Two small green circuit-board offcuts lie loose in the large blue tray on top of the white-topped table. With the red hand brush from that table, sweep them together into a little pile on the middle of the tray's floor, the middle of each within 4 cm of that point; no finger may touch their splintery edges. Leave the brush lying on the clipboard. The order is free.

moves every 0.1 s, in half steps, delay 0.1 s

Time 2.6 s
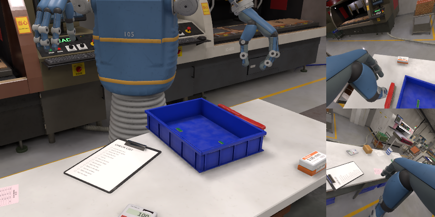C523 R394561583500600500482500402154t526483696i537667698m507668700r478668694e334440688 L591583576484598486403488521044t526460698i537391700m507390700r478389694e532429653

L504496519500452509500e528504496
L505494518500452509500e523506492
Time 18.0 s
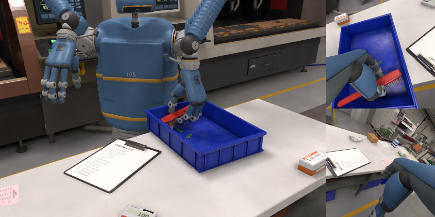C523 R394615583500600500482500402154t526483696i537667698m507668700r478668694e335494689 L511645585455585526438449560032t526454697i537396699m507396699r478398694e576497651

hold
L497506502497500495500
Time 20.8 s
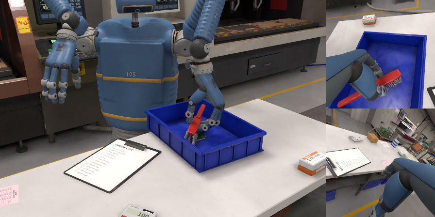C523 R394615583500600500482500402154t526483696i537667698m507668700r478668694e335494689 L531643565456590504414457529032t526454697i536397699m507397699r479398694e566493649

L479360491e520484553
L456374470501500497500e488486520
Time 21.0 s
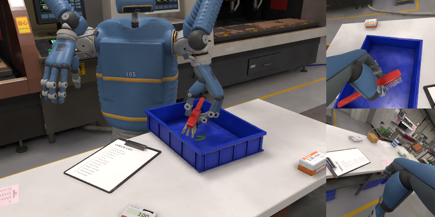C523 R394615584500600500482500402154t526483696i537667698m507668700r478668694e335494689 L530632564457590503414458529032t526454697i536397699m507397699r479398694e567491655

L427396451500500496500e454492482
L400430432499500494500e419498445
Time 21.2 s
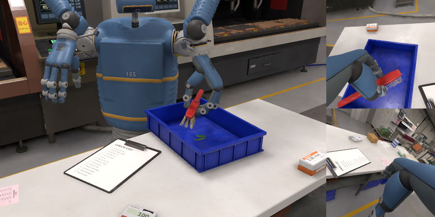C523 R394615584500600500482500402154t526483696i537667698m507668700r478668694e335494689 L526623561458591503413459528032t526454697i536397699m507397699r479398694e565490656

L383458421499498494500e397506422
L377480415498498492500e386516410
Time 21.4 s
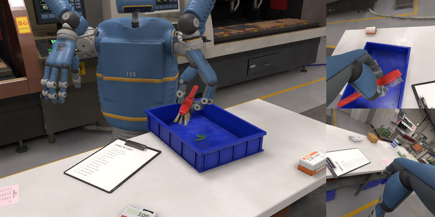C523 R394615583500600500482500402154t526483696i537667698m507668700r478668694e335494689 L518619555460592503412461528032t526454697i536397699m507397699r479398694e557489651

L376490413496498493500
L376494413494498494500
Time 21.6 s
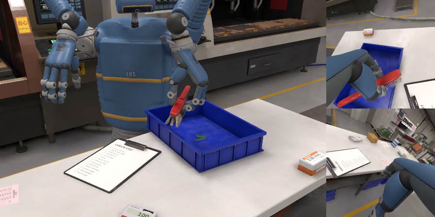C523 R394616583500600500482500402154t526483696i537667698m507668700r478668694e335494689 L509619548463593503411464527032t526454697i536397699m507397699r479399694e548491644

L374494414494498494500
L374494414494498494500e381546418
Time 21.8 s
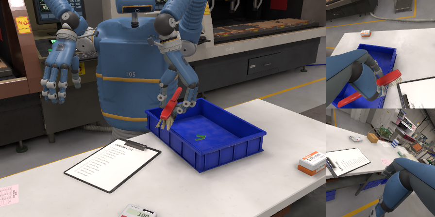C523 R394615583500600500482500402154t526483696i537667698m507668700r478668694e335494689 L499619541465594502410466527032t526454697i536397699m507397699r479398694e538493638

L374494414494498494500e382556419
L376496413494498494500e385564420
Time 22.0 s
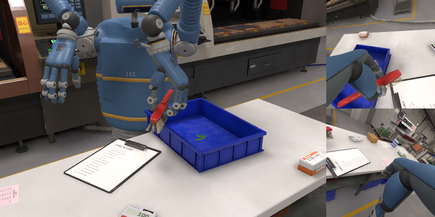C523 R394615583500600500482500402154t526483696i537667698m507668700r478668694e335494689 L489618534467595501409468526032t526454697i536397699m507397699r479399694e528496632

L377496415494498494500e383572426
L379494414493498492500e383582426
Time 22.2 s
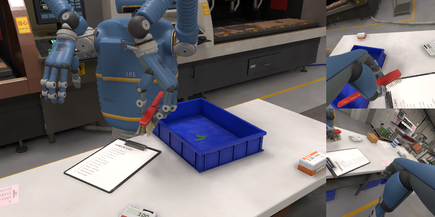C523 R394615583500600500482500402154t526483696i537667698m507668700r478668694e335494689 L480618527470595500408471526032t526454697i536397699m507397699r479399694e519501627

L379496414493498492500
L379502414492498493500
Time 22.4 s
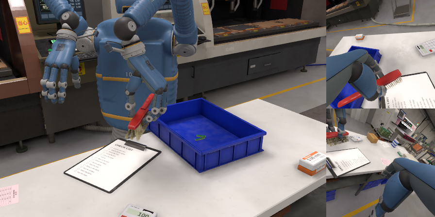C523 R394615583500600500482500402154t526483696i537667698m507668700r478668694e335494690 L471618520473596500407474525032t526454697i536397699m507397699r479399694e510507622

L383512417493498495500
L391532423493498495500t499476494
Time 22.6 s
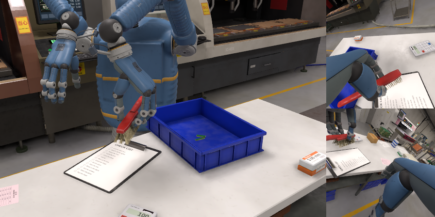C523 R393615583500600500482500402154t526483696i537667698m507668700r478668694e335494690 L461619513475597499406476525032t526454697i536397699m507397699r479399694e500516617

L408556434494498497500
L435584454
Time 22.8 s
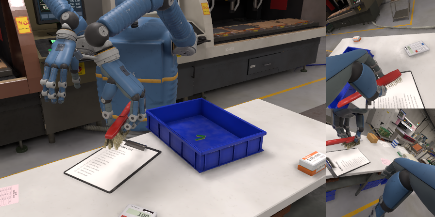C523 R393615583500600500482500402154t526483696i537667698m507668700r478668694e335494690 L453622508477597498405478524032t526454697i536397699m507397699r479399694e492526612

L465600474e461590460
L490590490494500501500e484558472
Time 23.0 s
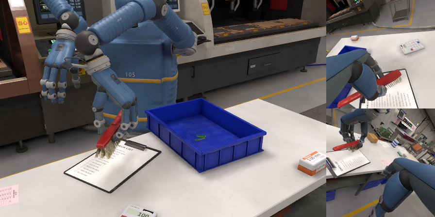C523 R393616583500600500482500402154t526483696i537667698m507668700r478668694e335494690 L448630505478597498405479524032t526454698i536397699m507397699r479399694e487533609

L502568499
L507536501
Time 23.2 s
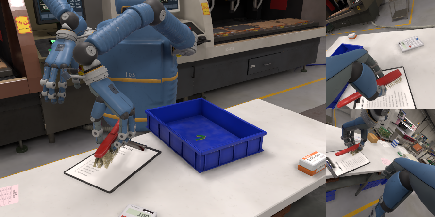C523 R394615583500600500482500402154t526483696i537667698m507668700r478668694e335494690 L448637504477597496405479524032t526454698i536397699m507397699r479399694e487535608

hold
L505502502
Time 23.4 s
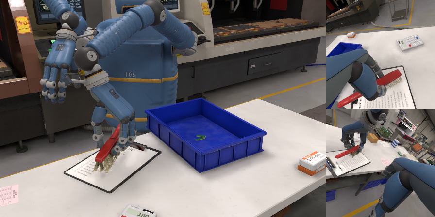C523 R393615584500600500482500402154t526483696i537667698m507668700r478668694e335494690 L448639504477597496405479525032t526454698i536397699m507397699r479399694e487536608

hold
hold
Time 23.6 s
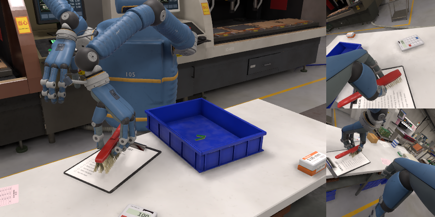C523 R393615584500600500482500402154t526483696i537667698m507668700r478668694e335494690 L448640504477597495405479525032t526454698i536397699m507397699r479399694e487535608

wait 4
L505496502
hold
hold
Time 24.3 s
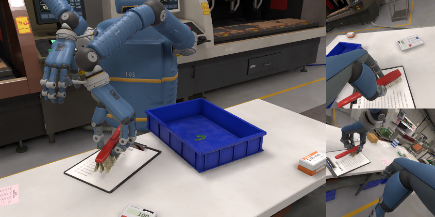C523 R393615583500600500482500402154t526483696i537667698m507668700r478668694e335494690 L448640504477597495405479524032t526454698i536397699m507397699r479399694e487535608

L505518504
L503538505
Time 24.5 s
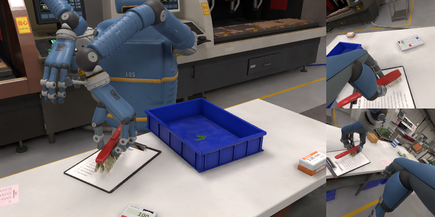C523 R393615583500600500482500402154t526483696i537667698m507668700r478668694e335494690 L448640504477597495405479524032t526454698i536397699m507397699r479399694e487536608

L503550505
L502544503
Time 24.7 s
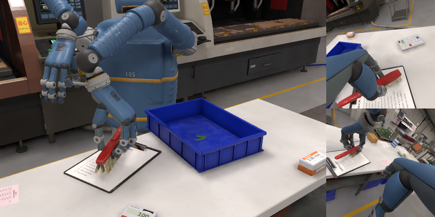C523 R394615584500600500482500402154t526483696i537667698m507668700r478668694e335494690 L448643504477597496405479524032t526454698i536397699m507397699r479399694e487537607

L504526503
hold
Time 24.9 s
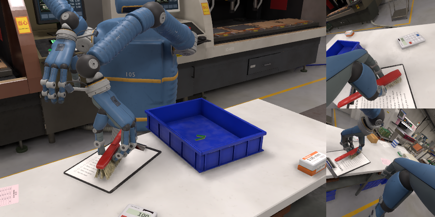C523 R393616583500600500482500402154t526483696i537667698m507668700r478668694e335494690 L448647504477597496405479524032t526454698i536397699m507397699r479399694e486538607

hold
hold
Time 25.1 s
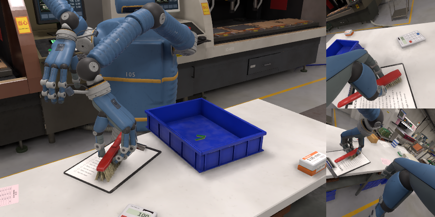C523 R393615583500600500482500402154t526483696i537667698m507668700r478668694e335494690 L448648504477597495405479525032t526454698i536397699m507397699r479399694e486538607

Lt499482495i500510497m501506497r500504498
Lt500494499i500503499m500502499r500501499
Lt500501500i500499500m500499500r500499500
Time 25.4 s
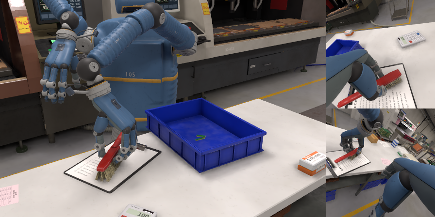C523 R393615584500600500482500402154t526483696i537667698m507668700r478668694e335494690 L448648504477597495405479525032t526455698i536397699m507397699r478399693e486538607

Lt500502500i500498500m500498500r500498500
L502498503t500503500i500497500m500497500r500497500
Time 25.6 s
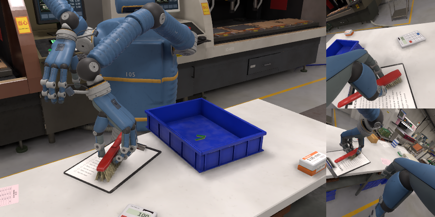C523 R393615583500600500482500402154t526483696i537667698m507668700r478668694e335494690 L448648504477597495405479525035t526456698i536395699m507396699r478398693e486538607

Lt500504500i500496500m500496500r500495500
Lt500512500i500488500m500488500r500486500
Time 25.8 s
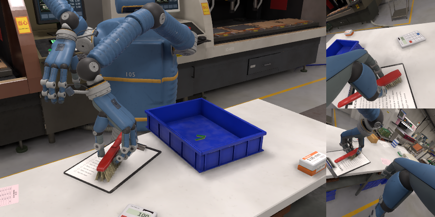C523 R393615583500600500482500402154t526483696i537667698m507668700r478668694e335494690 L448648504477597495405479524038t526458698i536394699m507394699r478396693e486539607

Lt500519500i500480500m500482500r500485501
Lt500517500m500482500r500484500
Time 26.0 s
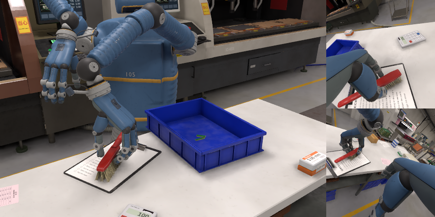C523 R393615583500600500482500402154t526483696i537667698m507668700r478668694e335494690 L448649504477597495405479524051t526464698i536387699m507387699r478388693e486539607

Li501489500r500487500
hold
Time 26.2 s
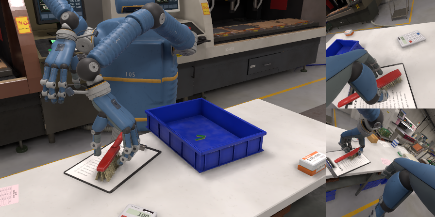C523 R393615583500600500482500402154t526483696i537667698m507668700r478668694e335494690 L448649504477597495405479524076t526476698i536374699m507375699r478378694e486539607

Lr500495500
hold
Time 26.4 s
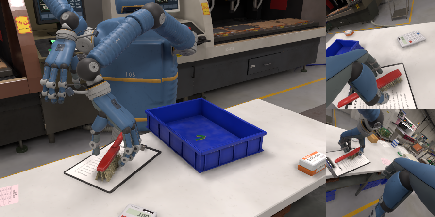C523 R393615583500600500482500402154t526483696i537667698m507668700r478668694e335494690 L448649504477597495405479524080t526478698i537372699m507373699r478372694e486539607

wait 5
L503492501
L509472500
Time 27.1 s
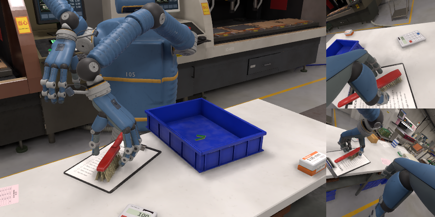C523 R393615583500600500482500402154t526483696i537667698m507668700r478668694e335494690 L448649504477597495405479524080t526478698i537372699m507373699r478372694e486539607

L513446499
L519416501e520482503
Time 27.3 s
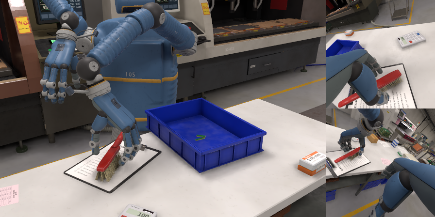C523 R393616583500600500482500402154t526483696i537667698m507668700r478668694e335494690 L449646504477597495405479524080t526478698i537372699m507373699r478372694e487537607

L520394507501502502500
L516380521
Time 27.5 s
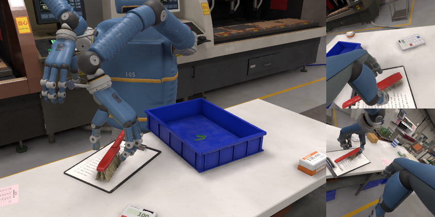C523 R393615583500600500482500402154t526483696i537667698m507668700r478668694e335494690 L450638504477597495405479525080t526478698i537372699m507373699r478372694e489533608

L510374538
L503374551500500500500
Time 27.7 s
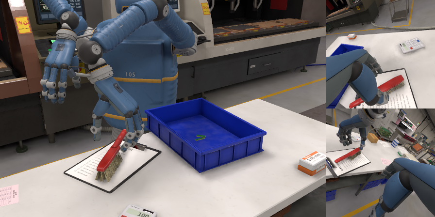C523 R394615583500600500482500402154t526483696i537667698m507668700r478668694e335494690 L451629506476597495406478525080t526478698i537372699m507373699r478372694e491528611

L498382558
L495406553e506458531
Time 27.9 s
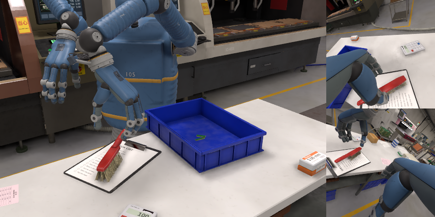C523 R393615584500600500482500402154t526483696i537667698m507668700r478668694e335494690 L451619510476597495406478525080t526478698i537372699m507373699r478372694e492521616

L496432541
L500462525
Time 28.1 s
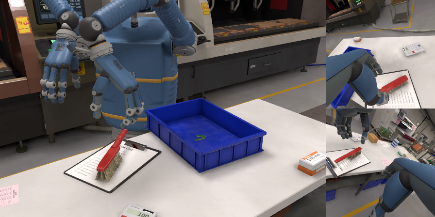C523 R393615584500600500482500402154t526483696i537667698m507668700r478668694e335494690 L451614513476597494406479525080t526478698i537372699m507373699r478372694e492518618

hold
hold
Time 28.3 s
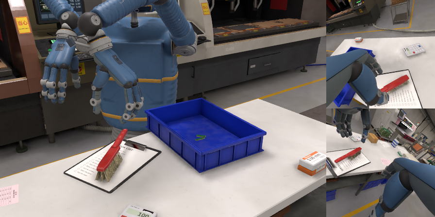C523 R393615583500600500482500402154t526483696i537667698m507668700r478668694e335494689 L451611515477597495406479525080t526478698i537372699m507373699r478372694e493515620

hold
hold
